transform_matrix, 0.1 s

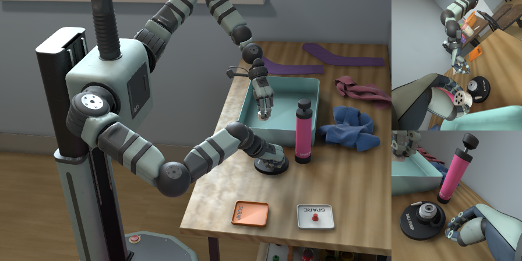R 517 57 59, -13 32 -94, 92 39 1, 5, tips 12 28 105, 20 44 106, 5 47 105, -8 34 52. L 455 221 136, 10 -15 -98, -54 82 -18, 26, tips 12 -19 104, 21 -57 105, 5 -58 105, -8 -36 47. Base. Camera 831 -1401 1158, -30 79 -54, 95 31 -7
right matrix: -0.369 0.921 -0.126 0.517 0.863 0.390 0.320 0.057 0.344 0.009 -0.939 0.059; gripper: 0.005; thumb: 0.012 0.028 0.105; index: 0.020 0.044 0.106; middle: 0.005 0.047 0.105; ring: -0.008 0.034 0.052
left matrix: -0.837 -0.539 0.100 0.455 -0.548 0.824 -0.145 0.221 -0.004 -0.176 -0.984 0.136; gripper: 0.026; thumb: 0.012 -0.019 0.104; index: 0.021 -0.057 0.105; middle: 0.005 -0.058 0.105; ring: -0.008 -0.036 0.047
base: 0.000 0.000 0.000

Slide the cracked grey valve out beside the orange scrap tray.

right matrix: -0.361 0.924 -0.125 0.526 0.867 0.382 0.321 0.011 0.344 0.008 -0.939 0.046; gripper: 0.000; thumb: 0.013 0.037 0.102; index: 0.019 0.040 0.104; middle: 0.005 0.044 0.104; ring: -0.009 0.034 0.051
left matrix: -0.836 -0.539 0.100 0.455 -0.548 0.824 -0.145 0.222 -0.004 -0.176 -0.984 0.135; gripper: 0.011; thumb: 0.014 -0.035 0.100; index: 0.019 -0.050 0.103; middle: 0.005 -0.050 0.102
